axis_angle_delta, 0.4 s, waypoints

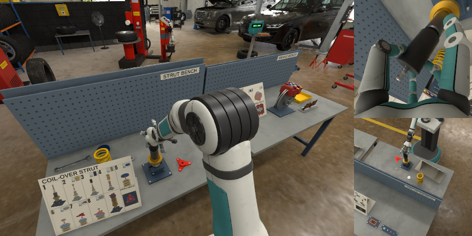R 680 104 313, 68 11 -73, -16 99 0, 55, tips 0 -35 147, 90 -29 145, 21 29 146, -21 29 146, -89 -29 145. Base. Head -17 37. Camera 25 162 943, 76 -23 -61, -29 -96 0

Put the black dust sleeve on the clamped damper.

position: 0.0 0.0 -2.7; gripper: 4.1; thumb: 0.0 1.3 -0.5; index: 0.0 0.0 0.0; middle: -0.6 -1.1 -0.4; ring: 0.5 -1.0 -0.4; little: 0.0 0.0 0.0
base: 0.0 0.0 0.0
